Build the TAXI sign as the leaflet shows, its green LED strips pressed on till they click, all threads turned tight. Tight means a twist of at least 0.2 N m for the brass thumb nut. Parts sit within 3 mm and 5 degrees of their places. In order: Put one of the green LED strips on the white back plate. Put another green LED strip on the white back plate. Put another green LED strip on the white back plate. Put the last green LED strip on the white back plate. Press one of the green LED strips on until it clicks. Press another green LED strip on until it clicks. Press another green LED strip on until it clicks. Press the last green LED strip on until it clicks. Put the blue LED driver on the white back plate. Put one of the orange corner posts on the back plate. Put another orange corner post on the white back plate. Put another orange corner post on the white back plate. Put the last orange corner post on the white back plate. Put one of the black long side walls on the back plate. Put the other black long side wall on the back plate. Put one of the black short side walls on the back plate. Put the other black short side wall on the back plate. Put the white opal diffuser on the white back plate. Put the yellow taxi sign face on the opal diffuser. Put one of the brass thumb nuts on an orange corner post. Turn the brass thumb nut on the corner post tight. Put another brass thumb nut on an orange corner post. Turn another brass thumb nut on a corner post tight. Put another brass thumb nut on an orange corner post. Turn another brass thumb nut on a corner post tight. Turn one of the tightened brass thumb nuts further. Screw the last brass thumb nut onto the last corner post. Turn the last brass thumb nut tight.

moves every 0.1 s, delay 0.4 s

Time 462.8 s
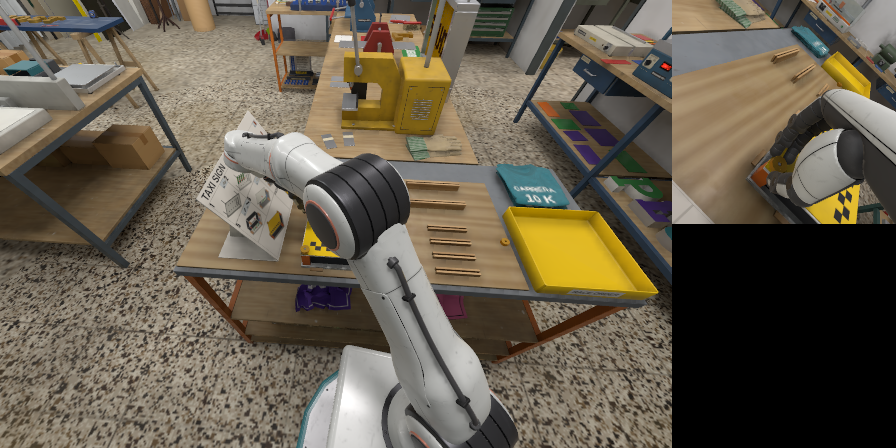C550 R479654392505600503598494520020t521545677i534585679m509586678r486557594l470555585e504556302 E511551

R500499499501513501500t503533488i496481493m499485493r500500496l501501496
R501500499501521501500i496480493m499484493r500500496l501501496
R501500499501527501500t505532488i496481493r500500496
R501499499501530501500r500501496l500501497
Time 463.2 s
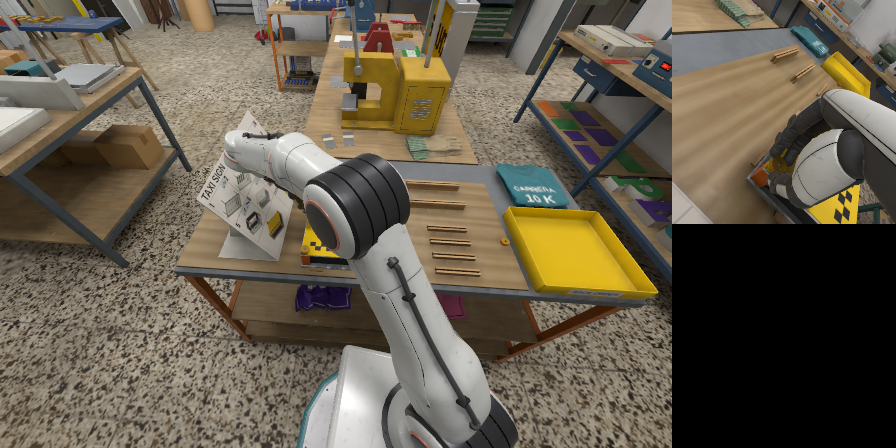C550 R479654392505600503598495519016t521546676i534584679m509583678r486557593l470556584e504556302 E511551

R501499498501531502500t509532488m500485493r500501496l500501497
R501500498501529502500
R501500498501525502500t514532488r499501496l500501497
R500500498501517502500
